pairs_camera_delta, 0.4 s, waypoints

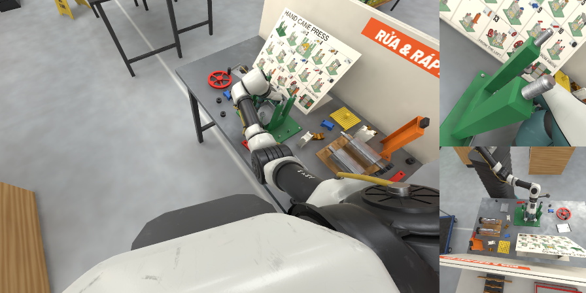R 209 -182 839, 0 50 86, 87 -42 24, 86, tips 15 -4 125, 21 97 126, 4 97 126, -13 98 121, -27 90 109. Base. Camera 716, 0 -48 -88

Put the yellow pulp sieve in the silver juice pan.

position x=+0 y=-25 z=-45 grip=-13 thumb thumb_x=+0 thumb_y=+6 thumb_z=+0 index index_x=+0 index_y=-7 index_z=+0 middle middle_x=+0 middle_y=-8 middle_z=+0 ring ring_x=+0 ring_y=-8 ring_z=+0 little little_x=-1 little_y=+1 little_z=-1
